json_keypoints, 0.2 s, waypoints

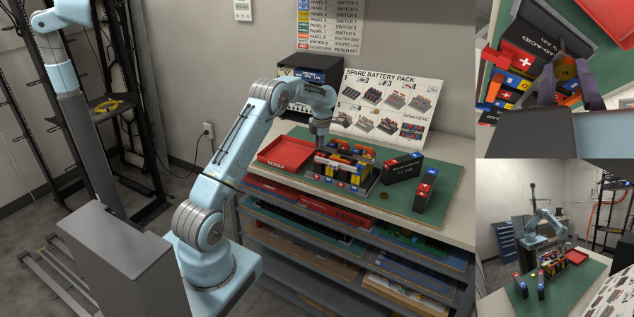R 698 -45 132, 0 0 -100, 68 73 0, 25. Base. Camera -374 -525 836, 64 54 -54, 60 -80 -9
{"arm": {"points": [698.0, -44.4, 252.4, 682.8, -61.0, 132.5, 713.4, -28.4, 132.4]}, "base": [0.0, 0.0, 0.000]}

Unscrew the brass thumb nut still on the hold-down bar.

{"arm": {"points": [697.3, -45.6, 253.4, 678.2, -66.2, 133.5, 716.8, -25.7, 133.4]}}
